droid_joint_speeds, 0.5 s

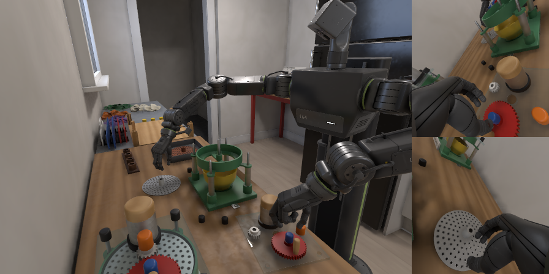R joints 93 50 -113 72 103 -34 -8, 642 -307 64, 0 0 -100, 90 43 0, 32, tips 13 17 104, 20 62 105, 6 62 105, -8 34 55, -18 33 50. L joints 101 60 -116 104 97 -36 -9, 528 217 89, 0 0 -100, -67 74 0, 30, tips 12 -18 104, 20 -61 105, 5 -61 105, -8 -34 55, -18 -33 50. Torso joints 692. Base. Camera 917 503 480, -48 -81 -34, -85 52 -5

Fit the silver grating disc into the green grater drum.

[-0.04, -0.18, 0.01, -0.20, 0.12, 0.00, -0.12, 0.61, 0.000, 0.000, 0.000, 0.000, 0.000, 0.000, 0.000, 0.000, 0.000, 0.000, 0.000, 0.000, 0.000, 0.000, 0.000, 0.00, 0.00, 0.00, 0.00, -0.01, 0.00, 0.00, 0.63, 0.000, 0.000, 0.000, 0.000, 0.000, 0.000, 0.000, 0.000, 0.000, 0.000, 0.000, 0.000, 0.000, 0.000, 0.000, 0.002, 0.000, 0.000, 0.000]
